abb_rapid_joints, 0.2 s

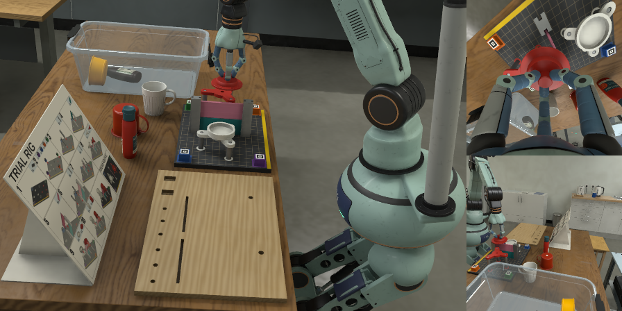R joints 41 20 95 9 58 -75, 372 -318 201, 0 1 -100, 87 50 1, 18, tips 0 -16 146, 16 9 146, -15 9 146. Torso joints 204. Base. Camera 416 1236 862, -5 -85 -52, -100 0 8
MoveAbsJ [40.6,20.3,94.9,8.6,57.8,-74.8], vmax, fine, tool0;
g_MoveTo 18.1;
Set_thumb [0.0,-15.7,146.4];
Set_index [15.8,9.4,146.0];
Set_middle [-14.7,8.6,146.3];
Set_torso [204.1];
Set_base [0.0,0.0,0.0];

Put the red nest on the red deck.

MoveAbsJ [43.4,25.8,87.4,8.5,59.8,-77.3], vmax, fine, tool0;
g_MoveTo 3.2;
Set_thumb [0.0,-2.7,140.2];
Set_index [-0.4,-0.2,136.8];
Set_middle [1.5,-1.0,136.9];
Set_base [-0.2,-0.2,0.0];
